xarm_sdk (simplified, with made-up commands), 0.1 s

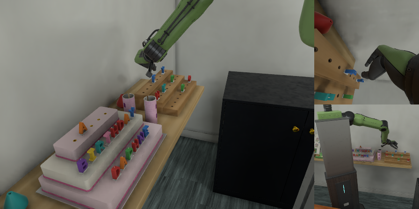R 164 -779 141, -47 -58 -66, 68 -72 14, 11, tips 15 29 125, 15 65 126, 6 43 74, -10 40 66. Base. Camera 343 166 478, -18 -86 -48, -97 23 -4
arm.set_servo_cartesian([164.3, -778.9, 140.6, 168.0, 47.3, 34.7])
arm.set_gripper_position(94)
arm.move_thumb(15.0, 28.5, 124.7)
arm.move_index(15.1, 64.9, 125.8)
arm.move_middle(6.0, 43.5, 74.0)
arm.move_ring(-10.1, 40.2, 65.9)
base.move(0.0, 0.0, 0.0)

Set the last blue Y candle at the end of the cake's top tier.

arm.set_servo_cartesian([121.4, -822.8, 147.9, 171.7, 46.8, 40.4])
arm.set_gripper_position(98)
arm.move_thumb(15.6, 28.1, 124.7)
arm.move_index(14.9, 64.7, 125.7)
arm.move_middle(6.0, 43.4, 74.0)
arm.move_ring(-10.1, 40.3, 65.3)
